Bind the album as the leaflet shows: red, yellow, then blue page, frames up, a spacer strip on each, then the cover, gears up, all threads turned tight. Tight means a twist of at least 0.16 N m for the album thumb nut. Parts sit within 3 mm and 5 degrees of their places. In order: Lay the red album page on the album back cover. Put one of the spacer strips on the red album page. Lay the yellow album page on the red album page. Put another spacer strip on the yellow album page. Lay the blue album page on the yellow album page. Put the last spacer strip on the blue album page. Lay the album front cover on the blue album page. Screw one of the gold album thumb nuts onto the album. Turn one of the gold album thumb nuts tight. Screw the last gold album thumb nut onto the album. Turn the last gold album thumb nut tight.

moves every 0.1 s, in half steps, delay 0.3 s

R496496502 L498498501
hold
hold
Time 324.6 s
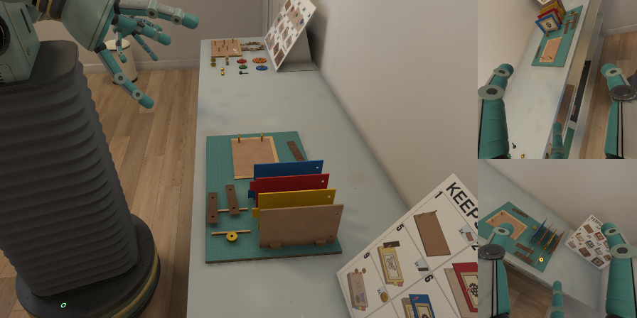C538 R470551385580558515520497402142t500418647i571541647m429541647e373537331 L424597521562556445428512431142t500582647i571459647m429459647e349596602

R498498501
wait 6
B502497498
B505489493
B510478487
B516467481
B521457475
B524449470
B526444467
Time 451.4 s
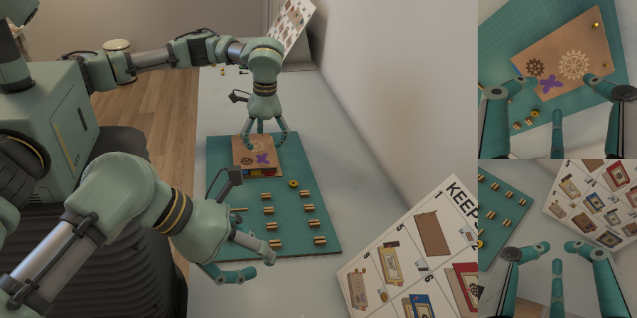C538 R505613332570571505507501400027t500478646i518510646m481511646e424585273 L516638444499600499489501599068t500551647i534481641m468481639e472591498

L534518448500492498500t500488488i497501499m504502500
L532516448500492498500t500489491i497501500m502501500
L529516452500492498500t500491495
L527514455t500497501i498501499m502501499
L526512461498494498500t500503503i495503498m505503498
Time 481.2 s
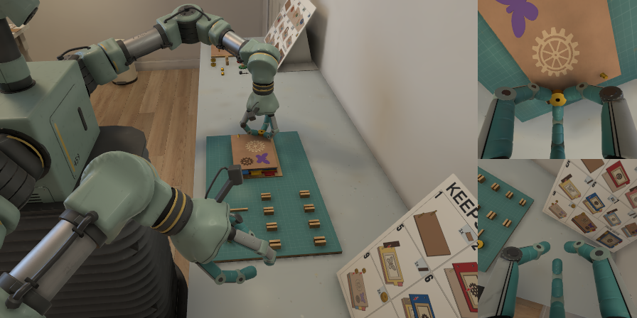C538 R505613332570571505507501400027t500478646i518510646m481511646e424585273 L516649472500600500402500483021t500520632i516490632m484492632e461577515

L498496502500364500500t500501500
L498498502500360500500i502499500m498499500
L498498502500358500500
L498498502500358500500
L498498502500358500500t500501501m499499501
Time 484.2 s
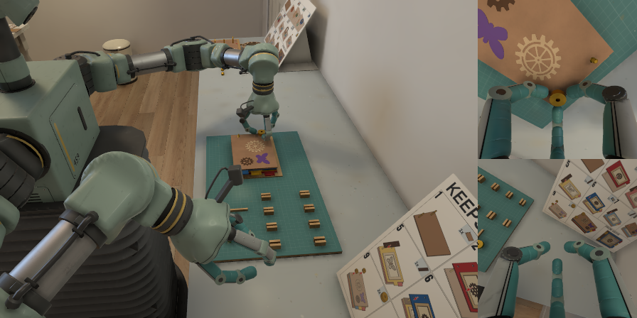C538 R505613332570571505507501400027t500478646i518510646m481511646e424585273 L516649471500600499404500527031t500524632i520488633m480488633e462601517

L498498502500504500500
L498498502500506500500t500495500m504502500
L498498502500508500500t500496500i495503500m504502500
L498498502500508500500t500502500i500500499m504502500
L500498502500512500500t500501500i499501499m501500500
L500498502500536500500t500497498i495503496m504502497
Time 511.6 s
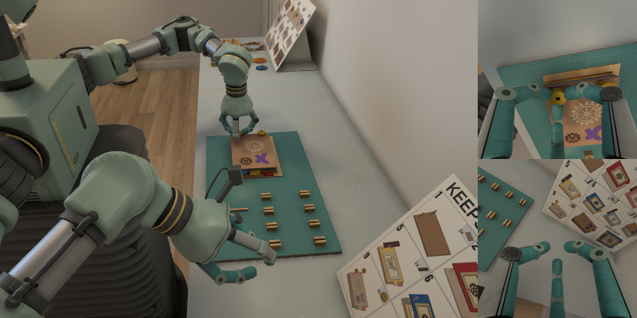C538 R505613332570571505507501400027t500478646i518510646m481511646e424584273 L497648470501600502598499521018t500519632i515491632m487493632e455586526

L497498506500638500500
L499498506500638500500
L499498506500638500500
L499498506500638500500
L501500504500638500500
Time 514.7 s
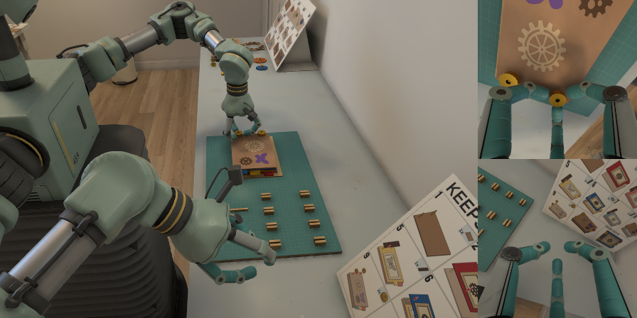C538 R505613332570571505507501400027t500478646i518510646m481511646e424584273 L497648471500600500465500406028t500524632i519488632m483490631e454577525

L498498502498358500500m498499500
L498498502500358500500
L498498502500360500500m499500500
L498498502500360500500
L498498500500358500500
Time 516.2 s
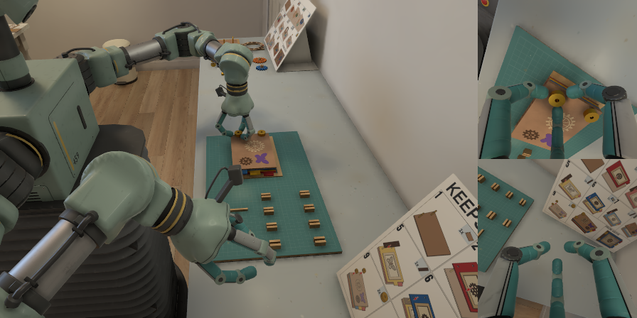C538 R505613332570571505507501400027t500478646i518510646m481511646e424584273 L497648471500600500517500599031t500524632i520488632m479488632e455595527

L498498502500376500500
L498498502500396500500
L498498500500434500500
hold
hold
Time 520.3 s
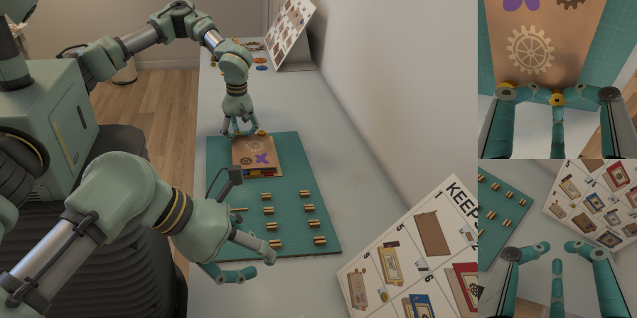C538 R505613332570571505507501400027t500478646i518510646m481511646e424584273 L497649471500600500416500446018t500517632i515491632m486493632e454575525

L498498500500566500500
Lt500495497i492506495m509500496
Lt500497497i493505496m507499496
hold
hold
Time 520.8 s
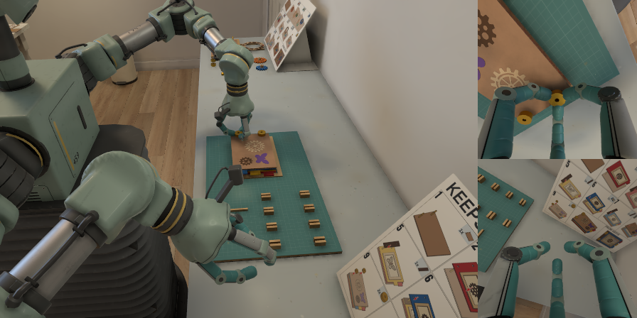C538 R505613332570571505507501400027t500478646i518510646m481511646e424584273 L497649471500600500401500512018t500517632i515491632m486493632e454572524

L498496500500496500500t500498499i496503498m504500499
L498496502500490500500t500499500i499500500m500500501
L498496502500464500500t500501500i501499500m499499500
L498498502500432500500t500503500i502499500m498499500
L498498500500398500500t500504500i503498499m497498499
L498496502500376500500t500504500i503498500m497498500
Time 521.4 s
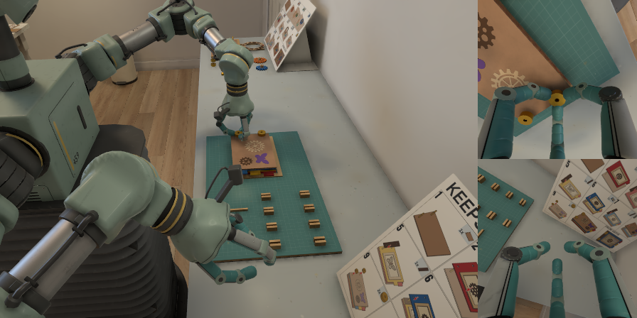C538 R505613332570571505507501400027t500478646i518510646m481511646e424584273 L497648471500600500400500508020t500518632i516490633m485492632e454573524

L498496502500364500500t500502500m497498500
L498498502500358500500m497498500
L498498502500358500500t500501501i501500500
L498498502500358500500m499499501
L498498500500358500500
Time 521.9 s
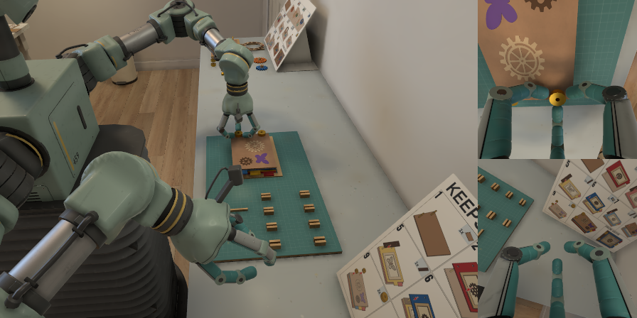C538 R505613332570571505507501400027t500478646i518510646m481511646e424584273 L497648471500600500428500430029t500523632i520488633m481489632e454576525

L498498500500358500500
L498498502500358498500
L498498502500358498500
L498498502500358500500
L498498502498358500500
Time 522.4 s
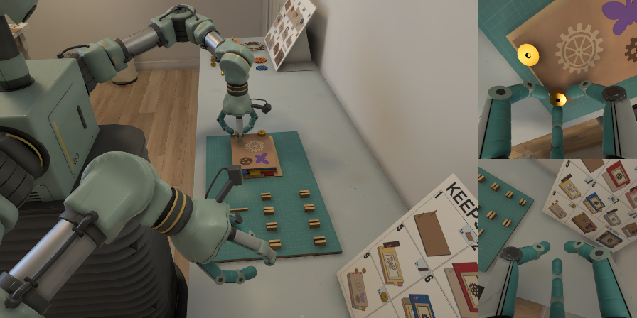C538 R505613332570571505507501400027t500478646i518510646m481511646e424584273 L497648470500600500531500405032t500524633i520488633m480488633e454580526

L498498502500358500500
L498498500500360500500
L498498500500360500500
L498498500500358500500
L498498502500358500500
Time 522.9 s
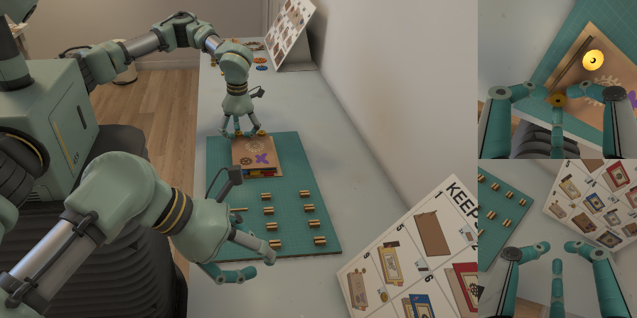C538 R505613332570571505507501400027t500478646i518510646m481511646e424584273 L497648471500600500599500485032t500524633i520488633m480488633e455586527

L498498502500358500500e505522497
L498498502500358500500
L498498502500358500500
L498498500500358500500
L498498500500360500500
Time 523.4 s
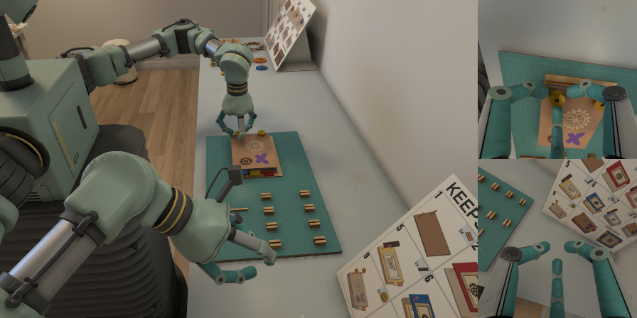C538 R505613332570571505507501400027t500478646i518510646m481511646e424584273 L497648471500600500558500582032t500524633i520488633m480488633e455591527

L498498500500360500500
L498498502500362500500
L498498502500376500500
L498498502500396500500
L498498502500434500500
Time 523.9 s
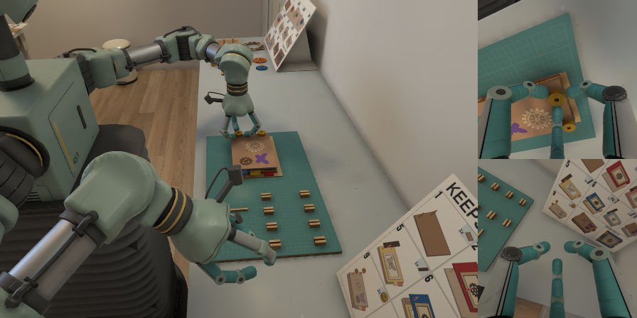C538 R505613332570571505507501400027t500478646i518510646m481511646e424584273 L497648471500600500453500588032t500524633i520488633m480488633e455598526

hold
hold
hold
hold
L498500500500502500500t500494500i496503500m505503500
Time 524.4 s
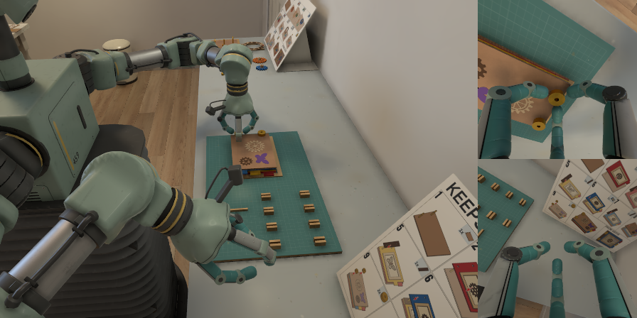C538 R505613332570571505507501400027t500478646i518510646m481511646e424584273 L497648471500600500412500547032t500524633i520488633m480488633e456601526

L498500500500504500500
L496500499500506500500i496503500m505503500
L496498499500508498500t500496500i495502500m505503500
L498498502500508498500t500501500i499500500m501501500
L498498502500512500500t500499498i496503497m505503496
L498498502500536500500t500496496i492505494m509505493
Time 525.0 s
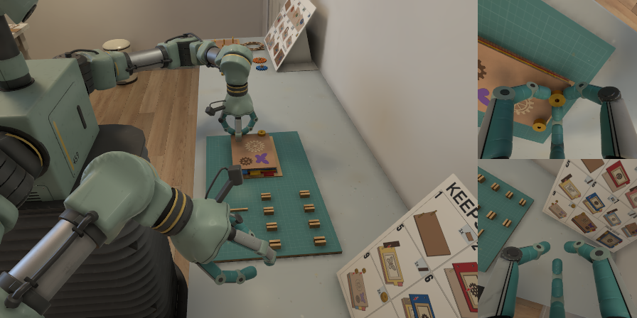C538 R505613332570571505507501400027t500478646i518510646m481511646e424584273 L497649470500600500413500550021t500518633i517490633m484491634e456601526

L498498502500566500500t500493495i489507492m511506491
L498496502498600500500i490506493m511505493
L498496502498624500500t500494497i491506494
L498496502500636500500
L498496502500640498500
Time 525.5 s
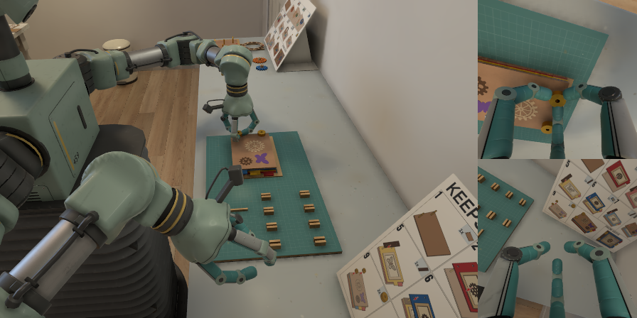C538 R505613332570571505507501400027t500478646i518510646m481511646e424584273 L497649470500600500437500578019t500518631i515491632m485492632e455599526

L498496502500640500500
L498496502500640500500
L498496502500640500500
L498496502500642498500
L498496502500642500500
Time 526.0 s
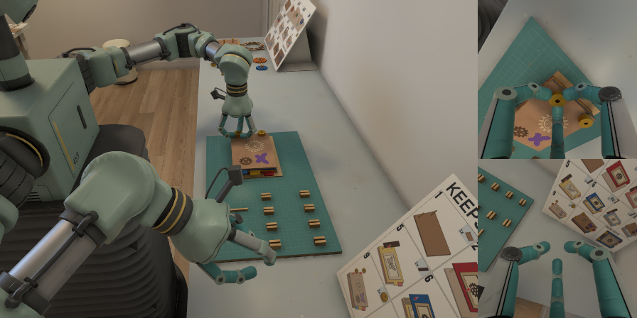C538 R505613332570571505507501400027t500478646i518510646m481511646e424584273 L497649470500600500539500592019t500518631i515491632m485492632e455592527

L498496500500642500500
L498496500500640500500
L498496500500640500500
L498496502500640500500
L498496502500642500500
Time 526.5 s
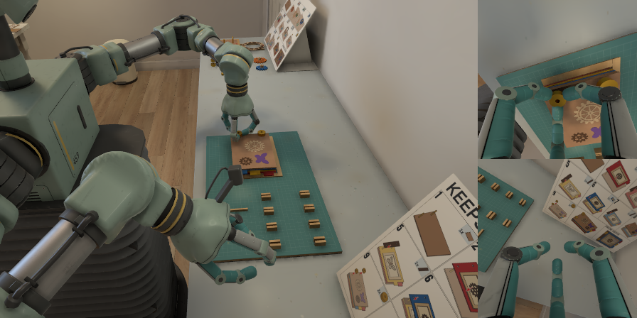C538 R505613332570571505507501400027t500478646i518510646m481511646e424584273 L497649470500600500600500507019t500518631i515492632m485492632e455585527

L498496502498642500500
L498496500498642500500
L498496502500640500500
L498496502500640498500
L498496502500640498500
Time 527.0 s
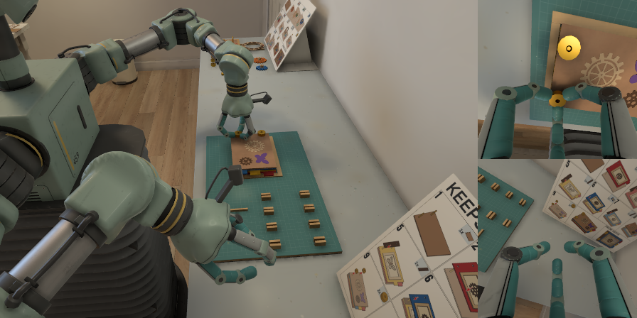C538 R505613332570571505507501400027t500478646i518510646m481511646e424584273 L497649470500600500551500414019t500518632i515492632m485492632e454580526

L498496502500642500500
L498496502500642500500
L498496500500640500500
L498498500500640500500
L498498500500638500500
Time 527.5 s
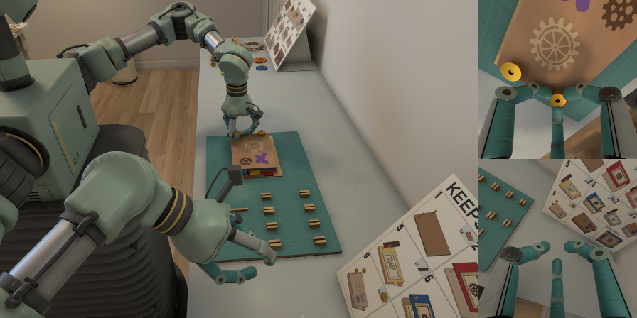C538 R505613332570571505507501400027t500478646i518510646m481511646e424584273 L497649470500600500447500415019t500518632i515492632m485492632e454576525

L498496502500624500500
L498496502500602500500
L498496502500564500500
L498496502500530500500
hold
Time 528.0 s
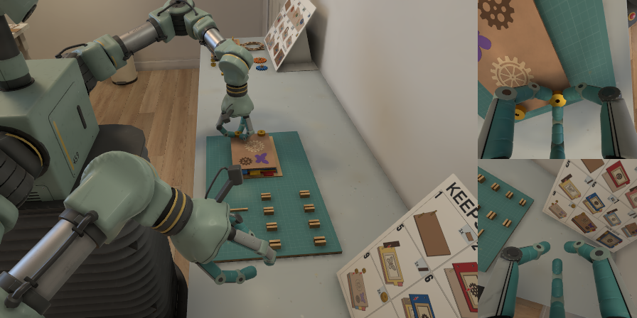C538 R505613332570571505507501400027t500478646i518510646m481511646e424584273 L497649470500600500400500499019t500518632i515492632m485492632e454573524

L498496502500502500500
hold
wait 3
L498496502500496500500t500497499i495503497m506503497
L498496502500490500500t500500499i499500500m501500500
L498496502500464500500t500502500i501499500m499499500
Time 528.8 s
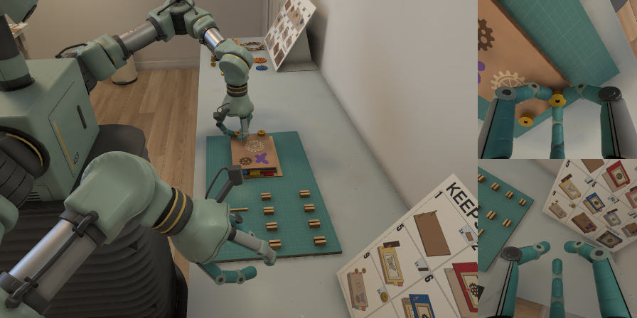C538 R505613332570571505507501400027t500478646i518510646m481511646e424584273 L497649470500600500401500512019t500518632i515492632m485492632e454572524

L498498500498432498500t500503500i502499500m498499500
L498498502498398498500t500504500i503498499m497499499
L498496502500376500500m497499499
L498496502500364502500m497499499
L498496500500360500500i502499500m497498500
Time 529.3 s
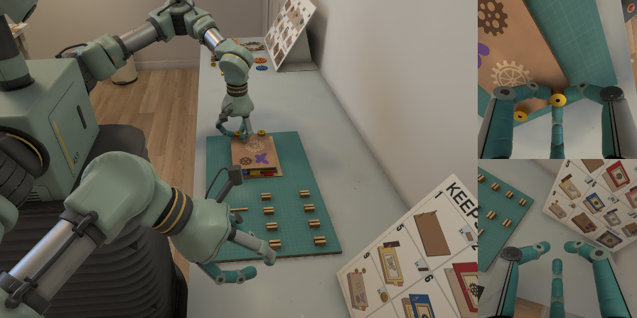C538 R505613332570571505507501400027t500478646i518510646m481511646e424584273 L497649470501600500403500476025t500521632i518490632m483490633e454573524

L498498502500358500500i501499501
L498498502500358500500t500501501
L498498502500358500500
L498498500500358500500
L498498500500358500500
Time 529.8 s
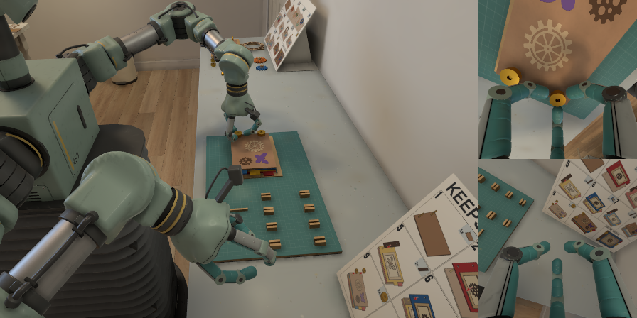C538 R505613332570571505507501400027t500478646i518510646m481511646e424584273 L497649470500600500476500403031t500523632i520488632m479488632e454577525

L498498502500358500500
L498498502500358500500
L498498502500358500500
L498498502500358500500
L498498502500358500500
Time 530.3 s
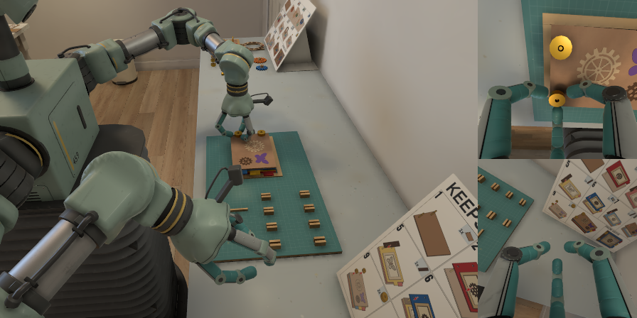C538 R505613332570571505507501400027t500478646i518510646m481511646e424584273 L497648470500600500576500435032t500524633i520488633m479488632e455582526

L498498500500360500500
L498498500500360500500
L498498500500358500500
L498498502500358500500
L498498502500358500500e505524497
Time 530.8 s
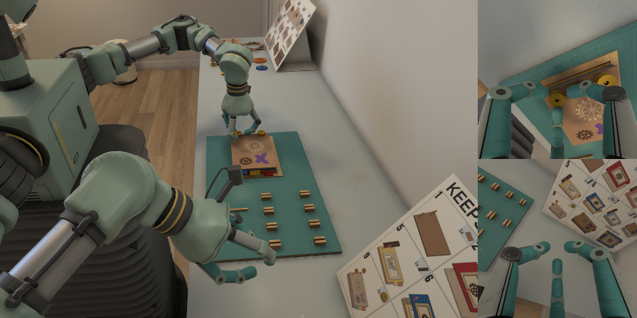C538 R505613332570571505507501400027t500478646i518510646m481511646e424584273 L497649470500600500592500539032t500524633i520488633m479488632e455588527

L498498502500358500500
L498498500500358500500
L498500500500358500500
L498500500500360500500
L498498502500362500500
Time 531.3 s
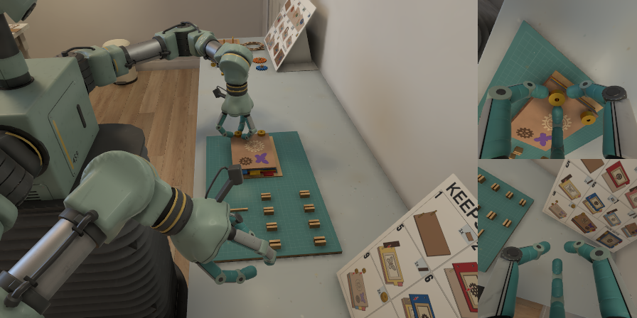C538 R505613332570571505507500400027t500478646i518510646m481511646e424584273 L497648470500600500506500600032t500524633i520488633m479488632e455594527

L498498502500376500500
L498498502500396500500
L498498502500436500500
L498496502500470500500
hold
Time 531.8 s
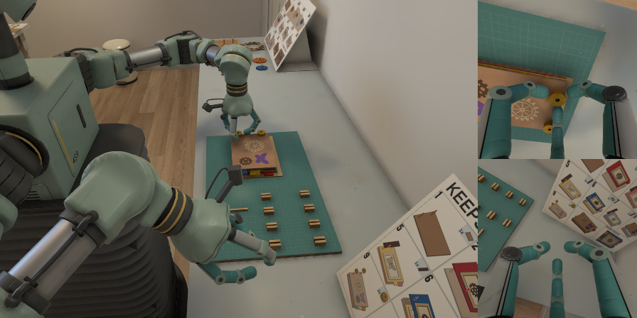C538 R505613332570571505507501400027t500478646i518510646m481511646e424584273 L497649470500600500419500558032t500524633i520488633m479488632e455600526

hold
hold
L500500502500502500500t500494500i496503500m504502500
L500500502500506500500
Li495503500
L498498500498508500500t500496500i495502500m504502500
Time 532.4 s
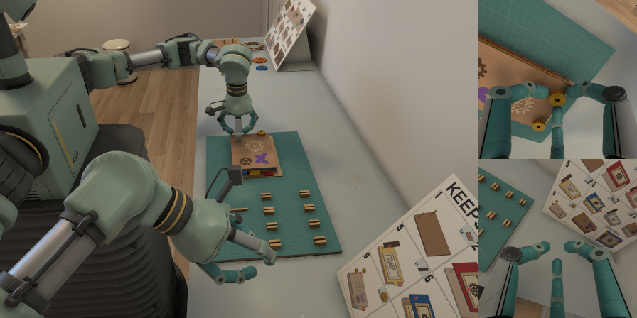C538 R505613332570571505507501400027t500478646i518510646m481511646e424584273 L497649470500600500412500547030t500523633i520489633m480488632e456601526

Lt500502500i499500500m504502501
L500498502500512498500m504502500
L500498502500536498500t500498498i496502497m502501498
L498498502500568500500t500494497i492505495m505503495
L496498499500600500500
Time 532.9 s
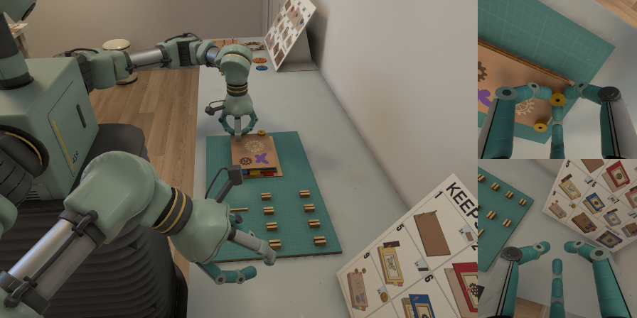C538 R505613332570571505507501400027t500478646i518510646m481511646e424584273 L497649470500600500415500552022t500520633i516491633m484491633e455601526

L498498502500622500500t500495497m506503496
L498498502500636500500t500495497i493506495
L498496502500640500500t500494497i492507495m507503496
L498496502500640500500t500493496i491507493m508504495
L500496502500640498500i490508493m509505495
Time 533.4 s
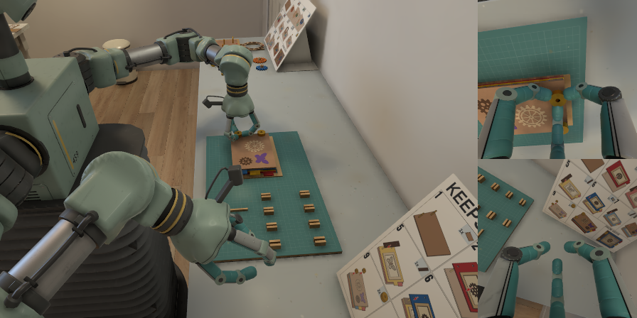C538 R505613332570571505507501400027t500478646i518510646m481511646e424584273 L497649470500600500474500597019t500518632i514490632m485492631e455596527

L500496502500642498500t500493496
L500496502500642498500
L500498502500642500500
L500498502500640500500
L500496502500640500500
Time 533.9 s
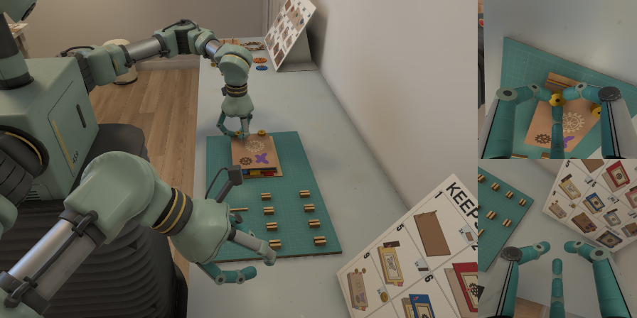C538 R505613332570571505507501400027t500478646i518510646m481511646e424584273 L497649470500600500575500567018t500518632i514490632m486492632e455589527

L500496502500640500500
L500496502500642500500
L500498502500642500500
L498498502500642500500
L498496500500640500500
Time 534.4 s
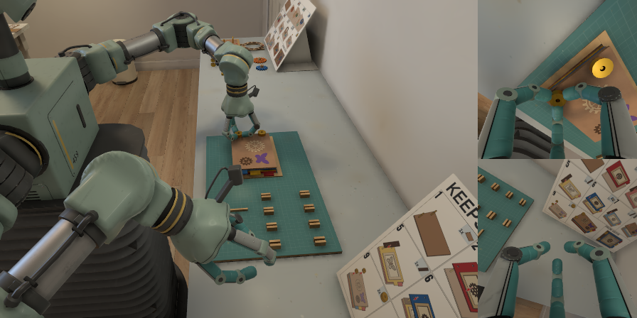C538 R505613332570571505507501400027t500478646i518510646m481511646e424584273 L497649470500600500593500464018t500518632i513490632m485492632e455583526

L498498500500640500500
L498498500500640500500
L498498500500642500500i491509493m509504494
L498496500500642500500
L498498500500642500500
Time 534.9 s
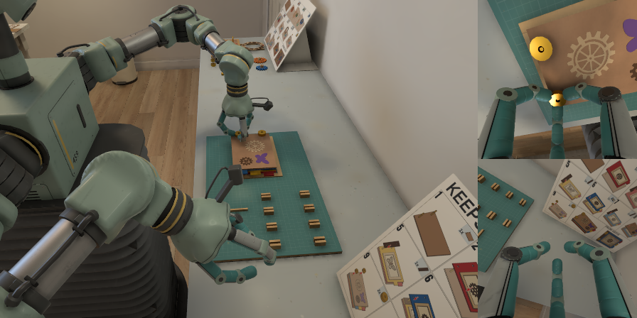C538 R505613333570571505507500400027t500478646i518510646m481511646e424584273 L497649471500600500511500401018t500518632i513490632m485492632e455578525

L498496500500640500500
L498498500500640500500
L498498500500638500500
L498496502500624500500
L498496502500602500500
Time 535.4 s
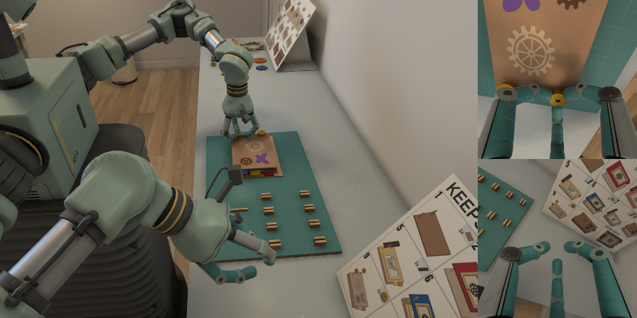C538 R505613332570571505507500400027t500478646i518510646m481511646e424584273 L497649470500600500416500446018t500518632i514491632m486492631e454574524

L498498502500564500500
L498498502500530500500
hold
hold
L498496502500500500500
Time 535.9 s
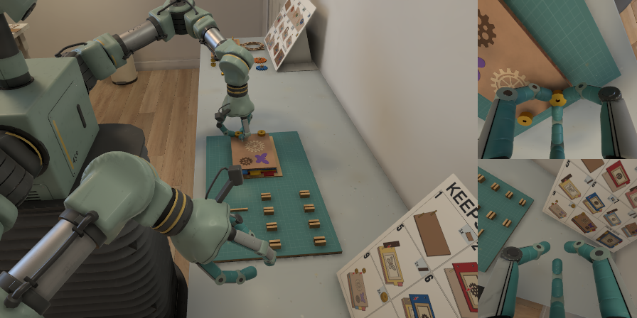C538 R505613332570571505507501400027t500478646i518510646m481511646e424584273 L498649470500600500401500511018t500518632i514491632m486492631e454572524

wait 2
L498498502500498500500t500494497i493507495m506503497
L498498502500490500500t500498499i497503498m502501499
L498498502500462500500t500501500i501500500m499500500
L498498502500432500500t500502500i502499500m498499500
L498496502500398500500t500503500i502498500m497499500
L498496502500376500500t500504500i503498500m497498500
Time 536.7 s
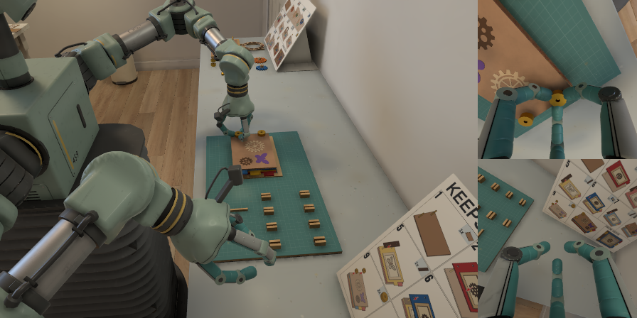C538 R505613332570571505507501400027t500478646i518510646m481511646e424584273 L498649470500600500400500508019t500519632i514491633m485491632e454572524

L498496502500364500500t500505500i504498500m496498500
L498498502500360500500t500503500
L498498500500358498500t500501500
L496498499500358498500t500499500
L498498500500358500500i501500500
